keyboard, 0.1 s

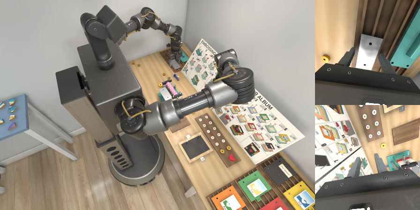R 313 817 588, 0 100 0, -95 0 -32, 40. L 108 1001 1069, 0 100 0, 90 0 44, 70. Base. Camera 1027, -3 84 54, 100 4 0

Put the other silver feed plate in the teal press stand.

L> x40
